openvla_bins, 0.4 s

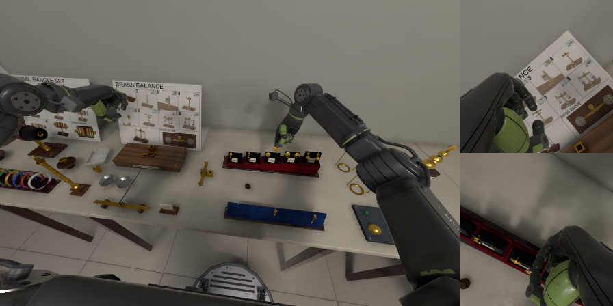R 190 -19 622, -28 95 15, 9 -13 99, 0, tips 17 35 107, 19 53 109, 6 44 71, -10 41 63, -22 40 57. L -355 -131 508, 11 37 92, -27 90 -33, 6, tips 18 -32 106, 18 -63 108, 6 -43 74, -10 -40 66, -22 -40 59. Base. Camera 553, 0 -68 -73

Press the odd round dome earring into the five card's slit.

131 135 131 128 129 129 0 128 128 128 128 128 128 128 128 128 128 128 128 128 128 128 128 128 128 128 128 128 16 128 128 128 128 128 128 128 128 128 128 128 128 128 128 128 128 128 128
